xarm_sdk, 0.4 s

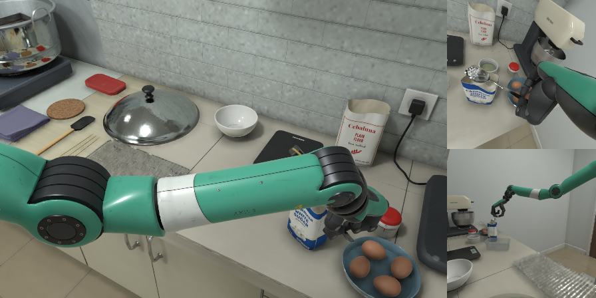R 604 -630 164, 4 10 -99, 77 -64 -4, 0, tips 25 43 133, 28 67 135, 9 55 88. Camera 79 -635 754, 68 37 -63, 48 -88 1
arm.set_servo_cartesian([604.1, -630.4, 164.2, -177.8, -5.9, 50.2])
arm.set_gripper_position(0)
arm.move_thumb(24.6, 43.4, 133.5)
arm.move_index(28.0, 67.1, 135.3)
arm.move_middle(8.5, 54.5, 87.6)

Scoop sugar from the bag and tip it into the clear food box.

arm.set_servo_cartesian([590.1, -570.8, 168.2, -177.3, -5.1, 38.9])
arm.set_gripper_position(2)
arm.move_thumb(25.6, 46.9, 131.6)
arm.move_index(27.7, 64.7, 134.7)
arm.move_middle(8.5, 54.5, 87.9)
